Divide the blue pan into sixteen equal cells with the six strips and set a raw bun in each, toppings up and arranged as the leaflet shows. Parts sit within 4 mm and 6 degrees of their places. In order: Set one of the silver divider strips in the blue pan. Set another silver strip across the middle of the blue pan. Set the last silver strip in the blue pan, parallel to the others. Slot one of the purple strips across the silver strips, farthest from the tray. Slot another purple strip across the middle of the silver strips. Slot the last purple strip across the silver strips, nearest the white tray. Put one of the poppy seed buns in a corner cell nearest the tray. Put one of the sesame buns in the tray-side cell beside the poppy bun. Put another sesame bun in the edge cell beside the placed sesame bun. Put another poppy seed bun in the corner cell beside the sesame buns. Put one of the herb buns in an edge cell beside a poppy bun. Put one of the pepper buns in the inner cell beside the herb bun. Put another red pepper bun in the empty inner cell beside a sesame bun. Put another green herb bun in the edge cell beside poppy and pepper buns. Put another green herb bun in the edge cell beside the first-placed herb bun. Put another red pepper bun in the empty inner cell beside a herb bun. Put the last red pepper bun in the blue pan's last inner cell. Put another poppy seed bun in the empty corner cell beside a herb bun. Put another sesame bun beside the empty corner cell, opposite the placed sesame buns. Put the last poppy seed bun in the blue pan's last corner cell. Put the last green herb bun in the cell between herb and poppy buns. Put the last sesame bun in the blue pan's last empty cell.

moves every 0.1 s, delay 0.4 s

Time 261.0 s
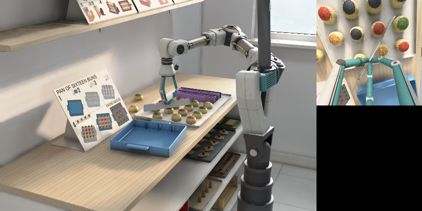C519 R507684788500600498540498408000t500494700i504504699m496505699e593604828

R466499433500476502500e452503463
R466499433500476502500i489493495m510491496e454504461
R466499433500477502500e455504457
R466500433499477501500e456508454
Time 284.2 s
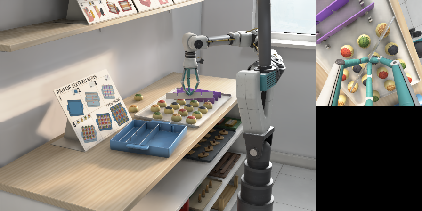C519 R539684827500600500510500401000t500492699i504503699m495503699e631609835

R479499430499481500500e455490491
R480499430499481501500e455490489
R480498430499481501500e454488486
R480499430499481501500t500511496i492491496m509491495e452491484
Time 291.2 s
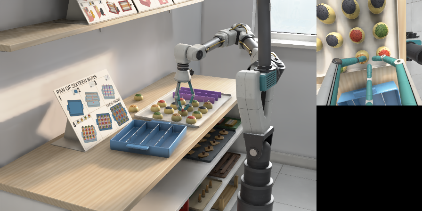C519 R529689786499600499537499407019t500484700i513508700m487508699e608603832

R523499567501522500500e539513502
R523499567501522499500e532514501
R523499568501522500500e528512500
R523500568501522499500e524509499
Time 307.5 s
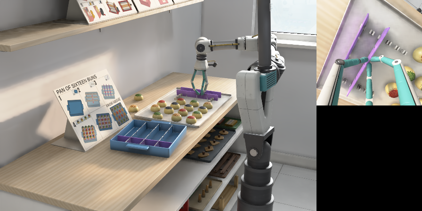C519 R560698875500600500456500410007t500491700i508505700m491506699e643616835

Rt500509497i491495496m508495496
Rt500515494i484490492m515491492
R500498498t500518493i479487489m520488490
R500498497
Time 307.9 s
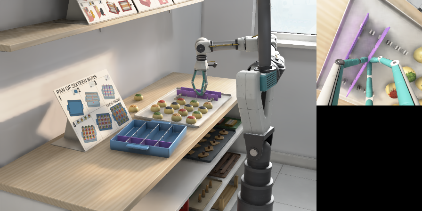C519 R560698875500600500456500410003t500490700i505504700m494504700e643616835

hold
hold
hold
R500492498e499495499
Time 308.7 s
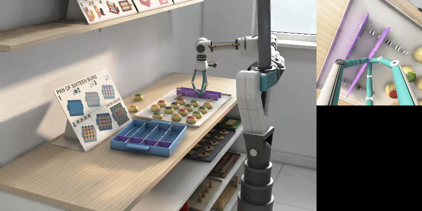C519 R560698875500600500456500410000t500493699i504503699m495503699e643616835

R493460481
R486474464e498489498
R480486450500499500500
R476494439
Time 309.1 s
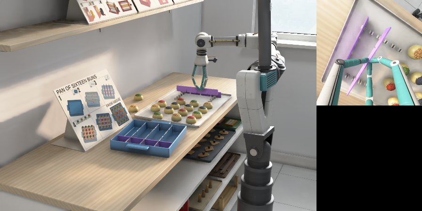C519 R560688874500600500456500410000t500493699i503503699m495503699e643613835

R474497433500498500500
R473498431e486491500
R473499430e481489500
R473499430499499500500e477486499
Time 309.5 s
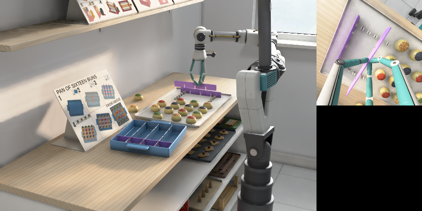C519 R555680863500600500456500410000t500493699i503503699m495503699e643610834

R473499430499498500500
R472499431
R472498431
R472499430499499500500e463485496
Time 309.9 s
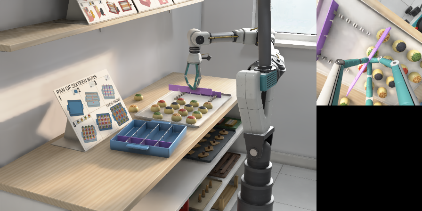C519 R546680842500600501458501409000t500493699i503503699m495503699e639607834

R473499430e460484494
R473499430499498500500e457482491
R473499430
R472499431500498501500
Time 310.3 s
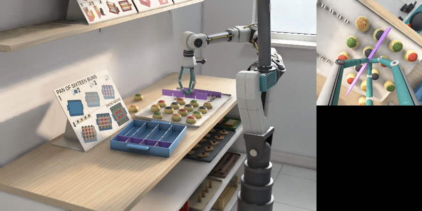C519 R537680819500600501459501409000t500493699i503503699m495503699e628602833

R473499431e451487484
R473499430499498501500e448486479
R473498430
R472499430499498500500
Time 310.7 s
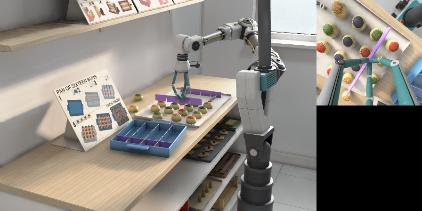C519 R529680800500600501461501408000t500493699i503503699m495503699e613596831

R473499431e447490470
R473499431e448491467
R473499431500499501500e450492464
R473499430500498501500e449497461
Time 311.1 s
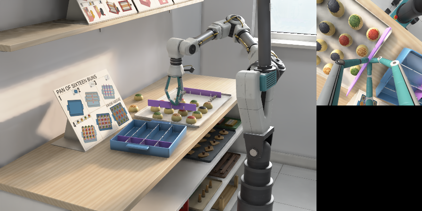C519 R519680778500600501462501407000t500493699i503503699m495503699e596591824

R473499430e451498458
R473499430e453499455
R473499431499499500500e456500453
R474499434499498500500e460503454
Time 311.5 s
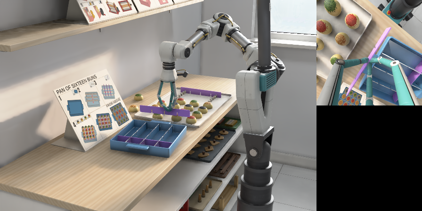C519 R509680753500600501464501407000t500493699i503503699m495503699e578587813

R477499440e465504456
R482500453e474504465
R488500467
R493499481
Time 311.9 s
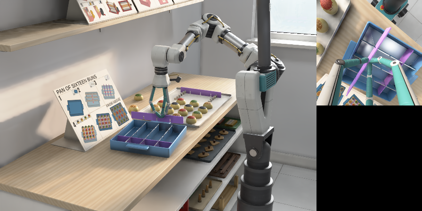C519 R500680731501600501465501406000t500493699i503503699m495503699e561586798

hold
R500499496500500501500
hold
R501499499
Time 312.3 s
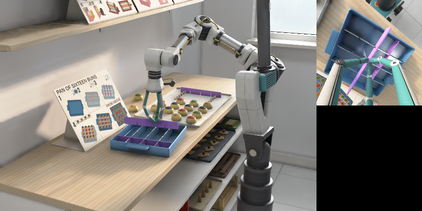C519 R494681717501600500466501406000t500493699i503503699m495503699e551587785

hold
hold
R500503500499499500500
R500508501497499500500
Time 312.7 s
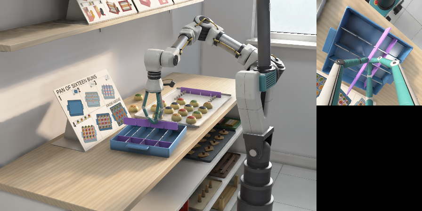C519 R493681715500600500466500406000t500493699i503503699m495503699e551587783

R501512502496499500500
R501513502496499500500
R501512501497499500500
R500511500
R498510500
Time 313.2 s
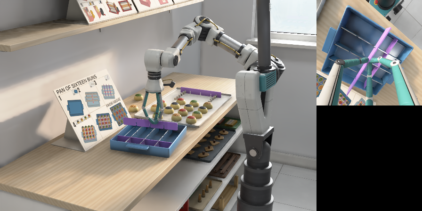C519 R493681715500600499467499406000t500493699i503503699m495503699e551588784

R497509500
R497509500500500501500
R499509499501500502500
R501512498501500503500
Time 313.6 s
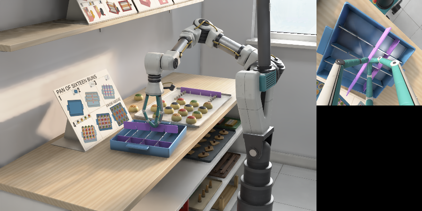C519 R493686716500600495468495405000t500493699i503503699m495503699e551591787

R502514498501500504500e500500500
R502516498501500503500e498503499
R502517499e498503499
R501515498e497508501
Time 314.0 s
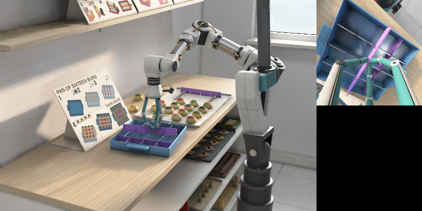C519 R493689716500600495468495405000t500493699i504503699m495503699e550593788

R501514499t500512495i485490492m515491493e497508501
R501508498t500504499i495497498m505497498
Rt500499500i501500500m499500500
Rt500499500i501501500m499501500
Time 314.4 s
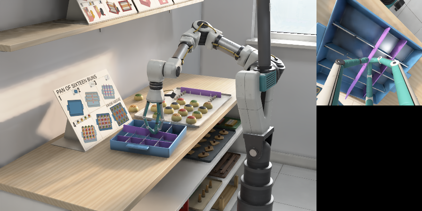C519 R493694716496600496468495405000t500493699i503503699m495503699e550593787

R500500499t500498500i502501500m499501500
Rt500498500i502501500m498501500
R500500499t500495500i506503500m495502500
Ri506502500m495502500
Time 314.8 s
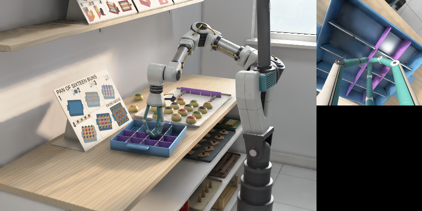C519 R493698716496600496468495405002t500492699i504504700m495504699e549595787

Rt500498500
Rm498501500
Ri501500500m497501500
hold
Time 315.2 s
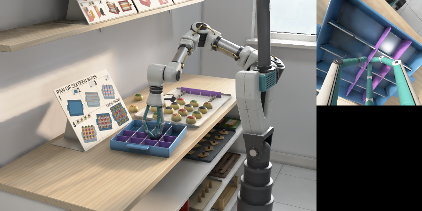C519 R493698716496600496468495405008t500488699i507506700m492506699e549595787

hold
R500492499t500498500i501500500m496501501
R501485500
R503475505m496501501
R507470513m499500501
R513475529500501500500m501500500e524486525
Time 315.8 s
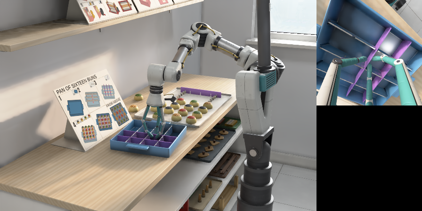C519 R493698716496600496468495405015t500486699i512507700m489507699e549595787

R520484544e531489534
R525493557501502500500
R528497564
R529499567501502499500
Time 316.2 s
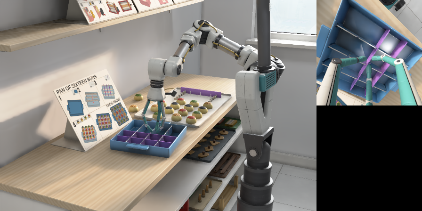C519 R494690718496600496468495405019t500484699i513507700m485508700e551593789

R529500567e549505545
R529500567e552505542
R530500567501501499500e554505538
R530499567501502499500e556508536
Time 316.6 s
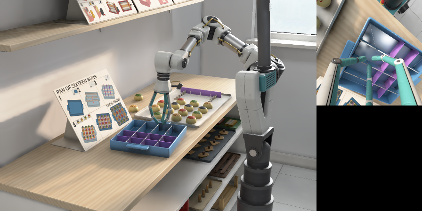C519 R501688734495600497467495406019t500484699i513507700m486508700e563589802

R530500567e557511533
R529500567501502499500e556513529
R529500567e557512525
R529499568501502499500
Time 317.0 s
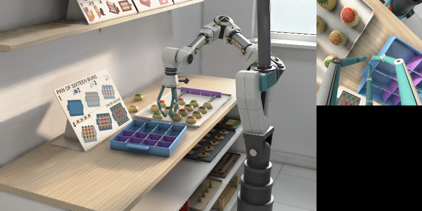C519 R512688759496600497465495406019t500484699i513507700m486508700e580591817

R529499568
R530500568502502499500
R530500567e551517512
R530500567502502499500e549516509
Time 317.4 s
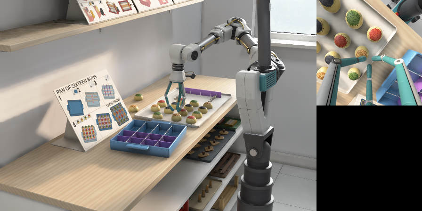C519 R521688782497600497464496407019t500484699i513507700m486508700e599594827

R529499567e544515506
R529499567501502499500e542517505
R529499567e538516503
R530499567501501499500
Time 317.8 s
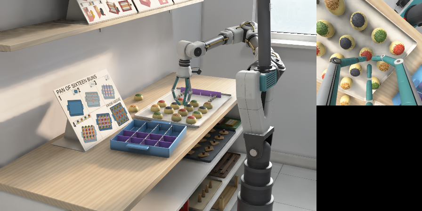C519 R530689802497600498462497408019t500484699i513507700m486508700e617600832

R530499568501501499500
R530500568502502499500
R529500568e520513500
R529500567502502499500e517509499
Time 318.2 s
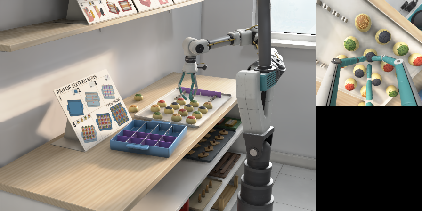C519 R540689827498600498460497408019t500484699i513507700m486508700e632605834

R529499567e513507499
R530499567501502499500e507506500
R530498567e502506501
R529499564501502499500e498504501
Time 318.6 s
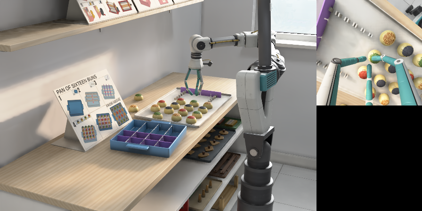C519 R550689849499600499459498409019t500484699i513507700m486508700e641610834

R526499559e495502501
R520499546
R514498531502501500500
R508498516
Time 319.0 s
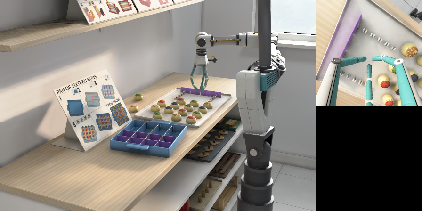C519 R559689869499600499457498410019t500484699i513507700m486508700e644612834

hold
hold
hold
hold
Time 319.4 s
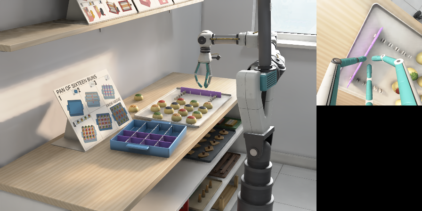C519 R566689887499600499456499410019t500484699i513507700m486508700e643612834

R500503499
R500508499
R500515499
R500519499t500502500i497498500m503498500
R501519498t500504500i495497500m505497500
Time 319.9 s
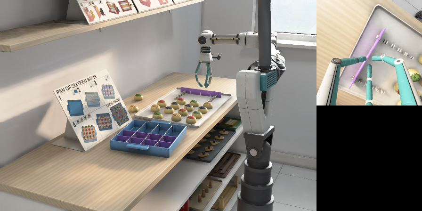C519 R567689888499600500456500410019t500484699i513507700m486508700e643612834

R501516498t500504500
R501509498t500504500i495497500m505497500
Rt500504500i495497500m505497500
Rt500504500i495497500m505497500
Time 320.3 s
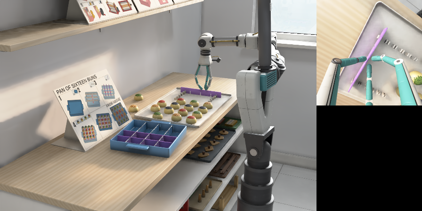C519 R567695888500600500456500410016t500485699i512506700m488507700e643614835

Rt500499500i499500500m505497500
Rt500505498i492495496m507496497
Rt500512495i485491492m514492493
R500495498t500517493i478488489m520488489
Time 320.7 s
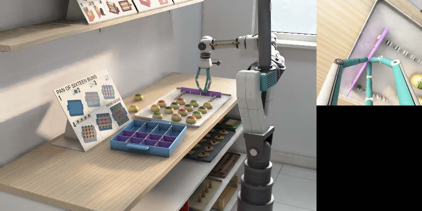C519 R567698888500600500456500410005t500490699i507504700m493504700e643615835

R500489498
R500476498
R500462498e496487499
R499454494500499499500e496485498
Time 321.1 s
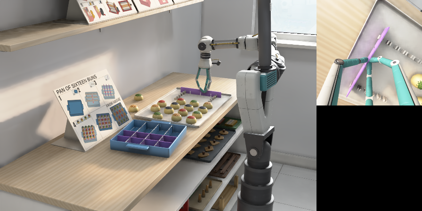C519 R567698888500600500456500410000t500491699i504502699m496503699e643615835

R495455487
R489466473
R482480458
R478490444500499500500
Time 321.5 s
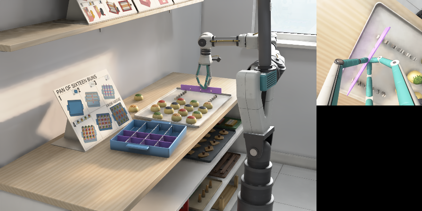C519 R567691888499600500456500410000t500492698i504503699m496503699e643614835

R474496436e501496499
R473498432500498500500e498494499
R472499431e491492500
R472499431499498500500e489492500
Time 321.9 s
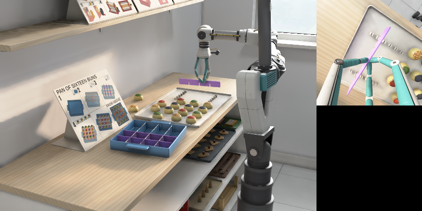C519 R563681880500600500456500410000t500492698i504503699m496503699e643610834

R472499431e486491500
R473499431e482490500
R473499431499499500500e478490500
R473499431499498500500e474487499
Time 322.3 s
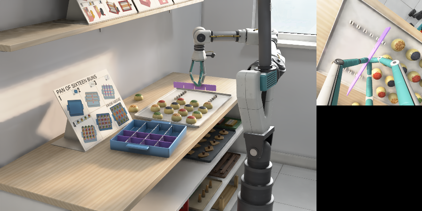C519 R555680861500600501458501409000t500492698i504503699m496503699e643608834

R472499431
R472499431499498500500
R472499431e463486496
R472499431e459483493
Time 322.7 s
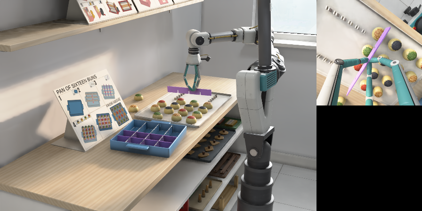C519 R545681837500600501459501409000t500492698i504503699m496503699e637604833

R472498431499498500500e458482491
R473499431e455484489
R473499431e453484486
R473499431500498501500
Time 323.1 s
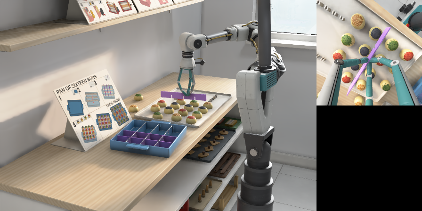C519 R535681815501600501461501408000t500492698i504503699m496503699e626599833

R472499431
R472499431e449489478
R472499432499499500500e448489474
R473499432499499500500e448491471
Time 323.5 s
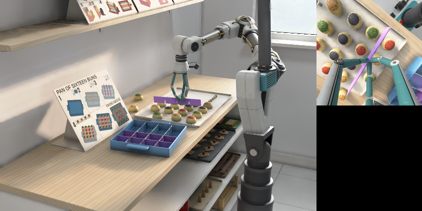C519 R526681793501600500462501407000t500492698i504503699m496503699e610593829

R473500431499498500500e449493469
R473500431e449494465
R473500431e450496462
R473499433500498501500e453497460
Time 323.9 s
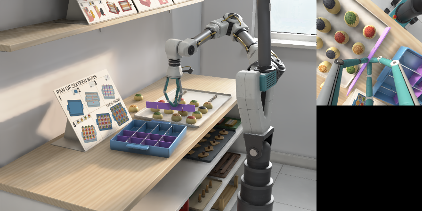C519 R516681771501600501464501407000t500492698i504503699m496503699e592588821

R475499437e457499460
R479499447e466500466
R485499460499499500500e476500474
R491499475e485503485
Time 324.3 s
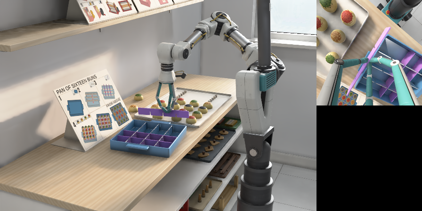C519 R507681749501600500465501406000t500492698i504503699m496503699e574585809

R495499487e493503494
hold
R500499498500500501500
hold
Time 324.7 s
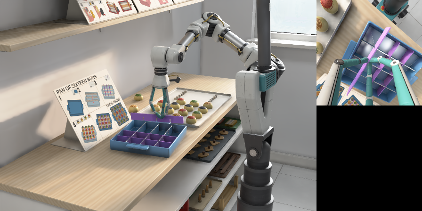C519 R500681732501600500467501406000t500492698i504503699m496503699e562584797

hold
R500502500498500501500
R500506501496500502500
R500510502495500502500
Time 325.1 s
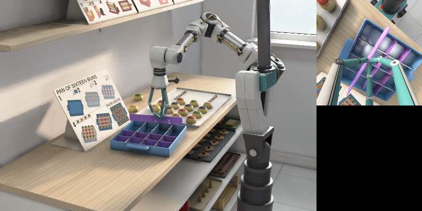C519 R500681731501600500467500406000t500492698i504503699m496503699e560585795

R500511502495500502500
R500512501
R500511500498500501500
R498510500
